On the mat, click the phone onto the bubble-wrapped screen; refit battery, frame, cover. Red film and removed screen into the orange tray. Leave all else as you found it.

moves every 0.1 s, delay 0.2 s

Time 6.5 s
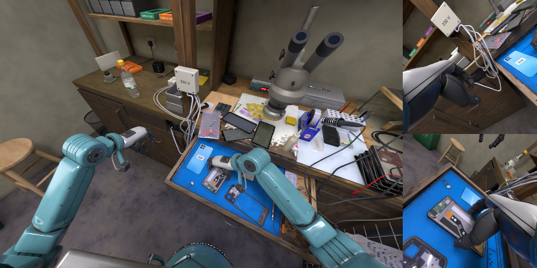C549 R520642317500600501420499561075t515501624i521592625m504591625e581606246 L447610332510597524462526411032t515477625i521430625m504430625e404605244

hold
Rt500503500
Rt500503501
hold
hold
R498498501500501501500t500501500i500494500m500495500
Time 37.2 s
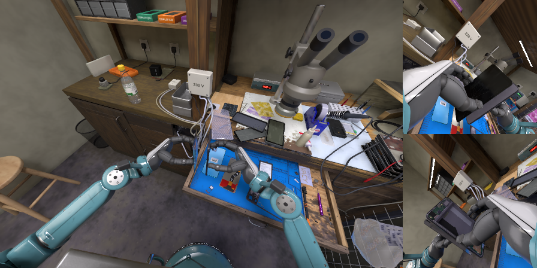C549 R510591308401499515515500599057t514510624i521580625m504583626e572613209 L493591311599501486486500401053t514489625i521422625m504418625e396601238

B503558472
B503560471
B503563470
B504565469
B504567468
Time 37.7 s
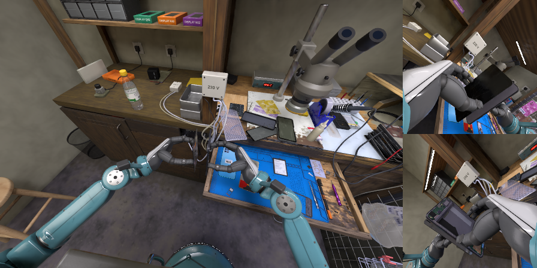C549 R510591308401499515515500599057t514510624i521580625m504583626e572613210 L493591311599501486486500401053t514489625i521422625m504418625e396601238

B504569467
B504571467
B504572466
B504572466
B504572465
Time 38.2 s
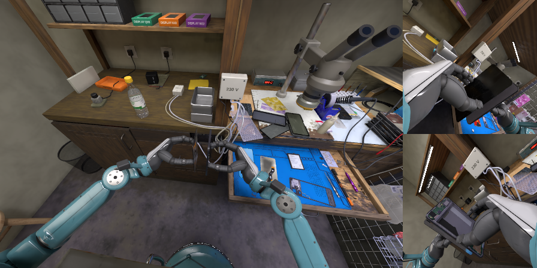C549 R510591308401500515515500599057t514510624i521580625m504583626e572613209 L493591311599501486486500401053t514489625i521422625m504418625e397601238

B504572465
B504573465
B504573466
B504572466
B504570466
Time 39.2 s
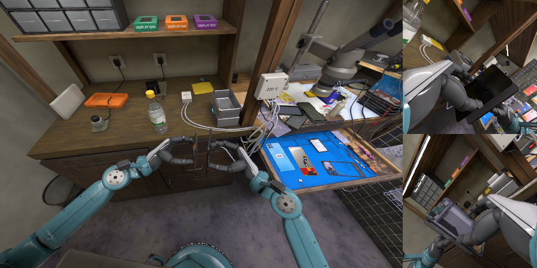C549 R510591308401500515515500599057t514510624i521580625m504583626e572613209 L493591311599501486486500401053t514488625i521422625m504418625e397601238

B503559472
B503556473
B502553474
B502550476
B502546478
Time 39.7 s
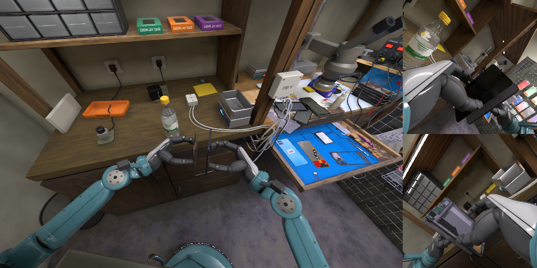C549 R510591308401500515515500599057t514510624i521580625m504583626e572613209 L493591311599501486486500401053t514488625i521422625m504418625e397601238

B502542480
B502539482
B501535484
B501530485
B501526487
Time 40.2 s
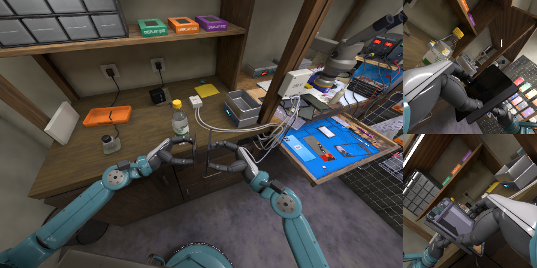C549 R510591308401500515515500599057t514510624i521580625m504583626e572613209 L493591311599501486486500401053t514488625i521422625m504418625e397600238

B501522490
B501517492
B500513494
B500508496
B500504498
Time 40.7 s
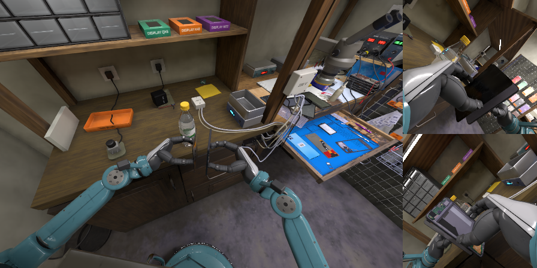C549 R510591308401500515515500599057t514510624i521580625m504583626e572613209 L493591311599501486486500401053t514488625i521422625m504418625e397600238

hold
hold
hold
hold
R503502499501496493500t502525497m501490498 L482497503501500507500
R507504498501493486500t502523497i500487498 L465494506502500515500t503476496i499512498m500507499
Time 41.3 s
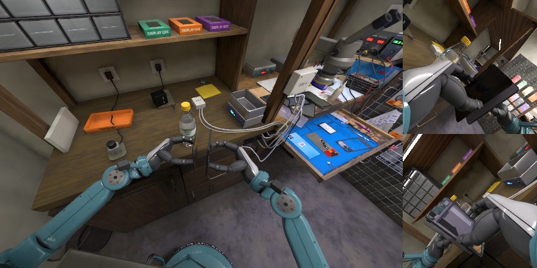C549 R510591308401500515515500599057t514510624i521580625m504583626e572613209 L493591311599501486486500401053t514488625i521422625m504418625e397601238

R508504498501492484500t502521498i500488499m501491498 L459493507502500518500t502478497
R508504497501491484500t502519498i500489499 L460493506502501518500t502479497i499510499
R508504497501491483500t502518498i500490499m500492498 L459493506503501518500t502480497m500506499
R507505497501491483500 L459493507503500518500i500510499
R507505497501492483500t502517499i499491499 L460494507502500518500t502482498
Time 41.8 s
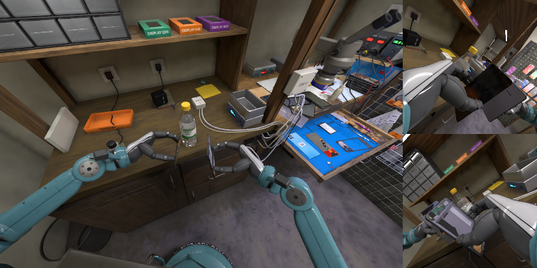C549 R514594306403524502501496600057t514509625i521580626m504583625e584610218 L474589314595528486486500401054t514488625i521421626m504418625e377580241

R507505497501494483500 L460494507501499518500i500510499
R507505497501496483500 L459496509501498518500
R506506497501497482500i500492499m500493499 L459499512501498518500t502483498i500509499
R504507498501498481500t501516498 L459503515500496518500m500506499
R503508499501498481500 L459505517500494518500
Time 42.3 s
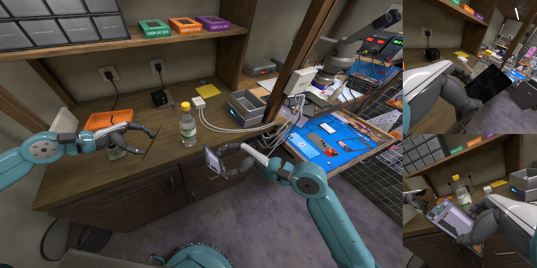C549 R518598304416554492489496599057t515509625i521580626m504583625e593606227 L452587319581558490488499401053t514488625i521421626m504417625e368563240

R502508499501498482500 L458506518500493517500
R501508500500498482500 L458506518499493517500
R499509501501498482500 L459506518499493517500
R498509502501498482500 L460505518500493517500
R497510502501499482500 L460506518500493517500
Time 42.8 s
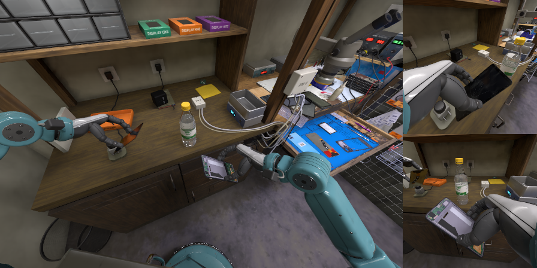C549 R520603304439579491484500599057t514509624i521580626m504583625e594603237 L428591329559581497500496400054t514488625i521421626m504417626e367557242

R495511502501501482500 L459506518499494518500
R495511502502503482500 L459507518499494518500
R495511503503504482500 L460507518500493517500
R495511503503505482500 L462507523500494516500
R494512503503506482500 L464509530499495514500
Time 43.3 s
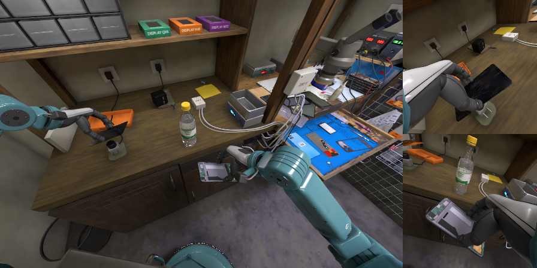C549 R519610305469595493487503599057t514509624i521580626m504583625e587602248 L405595339530595501513497401054t514488625i521421626m504417626e366550247

R494512503503506483500 L472511539499496512500e509445544
R495511502503505484500 L481513545499498510500e521446557
R497506501502503490500 L488514549499499508500
R499502500 L490514550500500506500
L490513551500500505500
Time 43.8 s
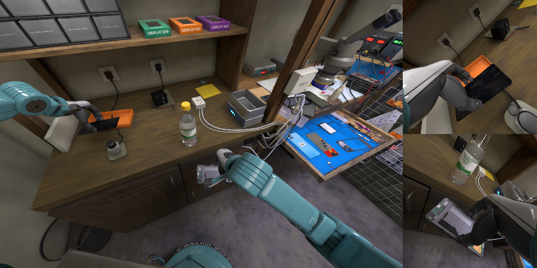C549 R518616306499600500497500600057t514509624i521580626m504583625e578602255 L389601358508600501520499402054t514488625i521421626m504417626e374525271

L490513548500500505500
L495509530
L498504510
L499500501
hold
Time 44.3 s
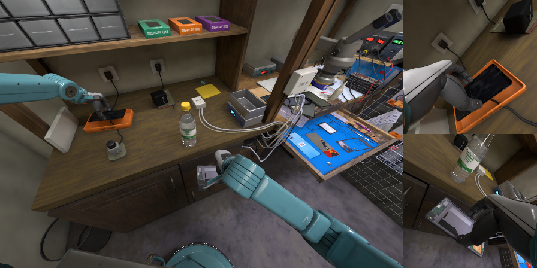C549 R518616306500600500497500600057t514509624i521580626m504583625e578602255 L385606379500600500520500402054t514488625i521421626m504417626e388528289

L500502501
L497507502
L495513503
L495516503
L497515502
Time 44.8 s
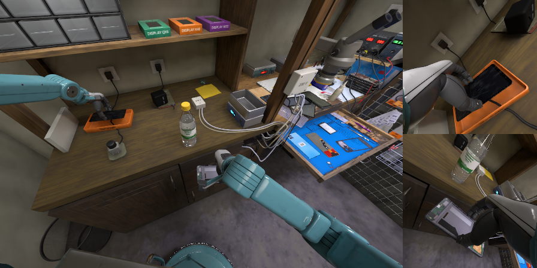C549 R518616307500600500497500600057t514509624i521580626m504583625e578602256 L384608380500600500520500402054t514488625i521421626m504417626e388531291

L499514501
L499514500e506505507
L499513500e507502506
L500511500
L500507500
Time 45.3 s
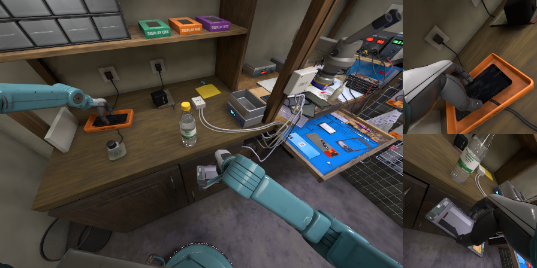C549 R518616307500600500497500600057t514509624i521580626m504583625e578602255 L383616381500600500520500402054t514488625i521421626m504417626e391534294

hold
L500500500
hold
Lt502484498
Lt502488499i499505499m500504499
Lt501497500i500499500m500500499
Lt501503500i500495500m500498500
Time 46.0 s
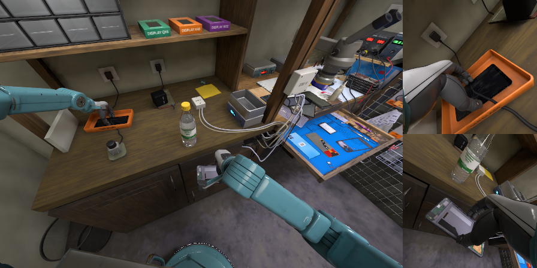C549 R518616307500600500497500600057t514509624i521580626m504583625e578602255 L383619381500600500520500402054t514488625i521421626m504417626e392535294

Lt500504500i500495500m500498500
hold
Lm500498500
hold
hold
hold
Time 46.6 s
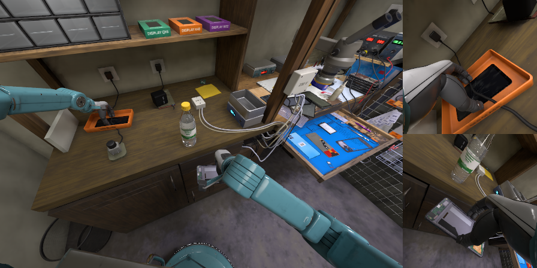C549 R518616307500600500497500600057t514509624i521580626m504583625e578602255 L383619381500600500520500402061t515491625i521415626m504415625e392535294

L501479496500502500500
L503460489500503501500
R500499500 L506462474502505501500
L510477458502507500500m500501500
L513486450502508499500e472476455
L514488449502509500500
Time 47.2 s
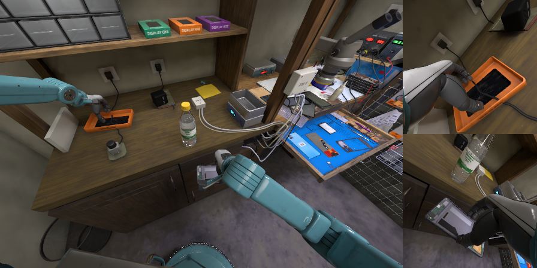C549 R518616307500600500497500600057t514509624i521580626m504583625e578602256 L384606373499600502514502401061t515491625i521415626m504414625e383521283

L513490454502508500500
L512493461502507500500e479507458
L514494464501508500500e490493468
L521494463502511499500e496484473
L528496462502513499500
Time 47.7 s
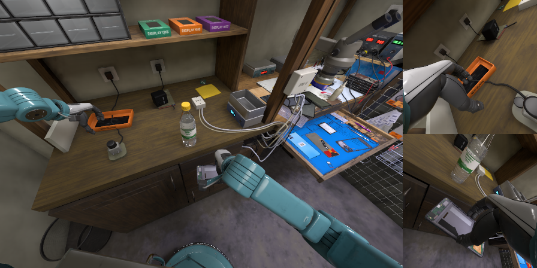C549 R518616307500600500497500600057t514509624i521580626m504583625e578602255 L391600350500600508500508400061t515491625i521415626m504415625e371520259

L536502467502516499500
L541505474503517499500
L544507478503518498500
L545506479503518498500
L545507478502518499500
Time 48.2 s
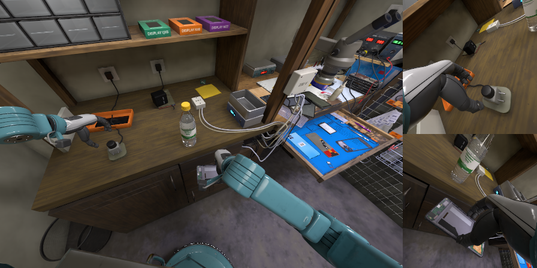C549 R518616307500600500497500600057t514509624i521580626m504583625e578602255 L409600333504599513473514405061t515491625i521415626m504415625e368519250

L544506479503518499500
L544506479503518498500
L540505481503516498500
L524503489502510499500
hold
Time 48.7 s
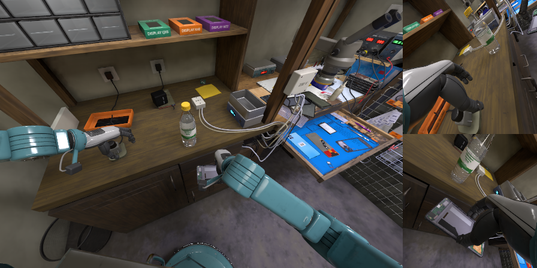C549 R518616307500600500497500600057t514509624i521580626m504583625e578602256 L433603322511598516444520420061t515491625i521415626m504415625e367528252

hold
hold
hold
B500497501
B500493503
B500488505
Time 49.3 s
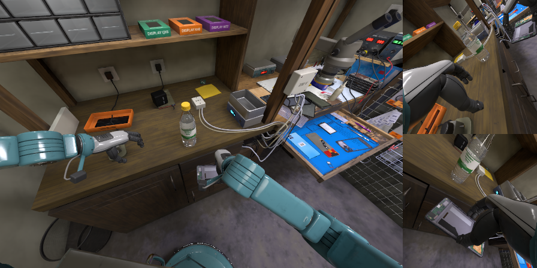C549 R518616307500600500497500600057t514509624i521580626m504583625e578602256 L437604320513598517439521423061t515491625i521415626m504415625e367529252

B499484507
B499479510
B499475512
L501500500 B499470513
B499466515
